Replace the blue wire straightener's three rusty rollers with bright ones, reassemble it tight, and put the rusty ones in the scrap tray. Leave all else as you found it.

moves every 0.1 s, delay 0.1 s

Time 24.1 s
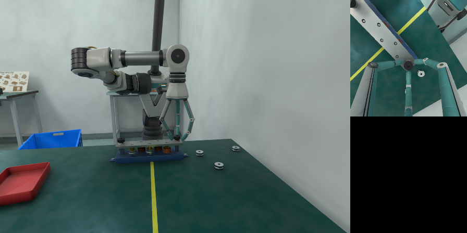C513 R503561422500600500593500536035t500477699i521512700m479512699e414491445

R500499502500576501500e502488504
R500499501500575500500
R501498501499575500500e502486505
R500498502499575500500
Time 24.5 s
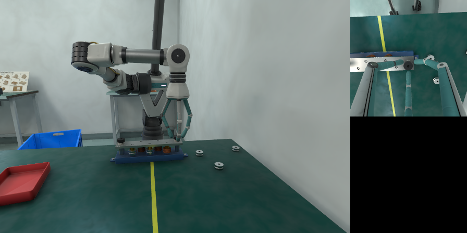C513 R503560422500600500586500449035t500477699i521512700m479512699e414486447

R501499501500575500500e502487505
R500499501500575500500
R500498501500575500500e505483506
R500499501500575500500
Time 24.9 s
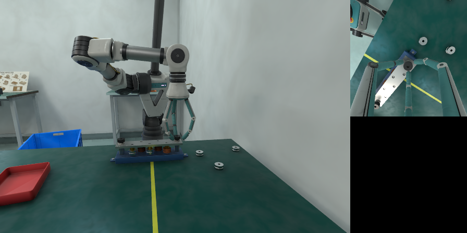C513 R503560422500600500514500401035t500477699i521512700m479512699e415481448

R501498501499576500500
R500499501499576500500t500503500i497498500m502499500e506483508
R501499502500575500500t500505500i495497500m504498500
R501498502500571500500t500505500m504498500e508481510
